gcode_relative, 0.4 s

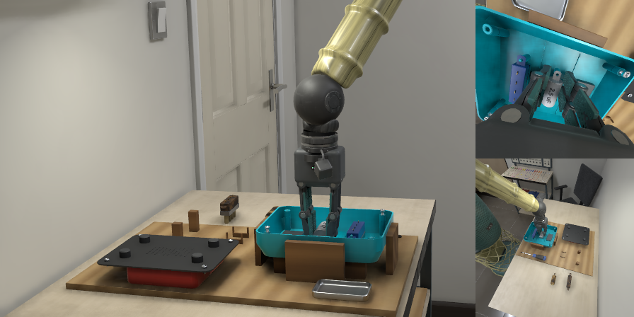R 597 55 930, 0 0 -100, 100 -6 0, 25. Base. Camera 394 1362 1339, 25 -95 -20, -97 -25 -4

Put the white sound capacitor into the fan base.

G91 G1 X0.0 Y0.0 Z0.0 A0.0 B0.0 C0.0 S39.1
